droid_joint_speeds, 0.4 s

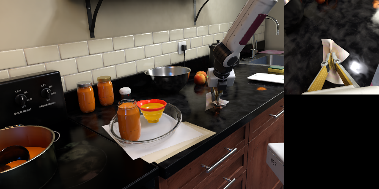R joints 44 11 135 -75 27 -66, 255 -397 44, -2 -59 -81, -100 3 0, 2. Camera 509 653 409, 7 -95 -30, -100 -5 -7

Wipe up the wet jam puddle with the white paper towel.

[0.00, 0.11, 0.04, -0.30, -0.03, 0.33, 0.96]
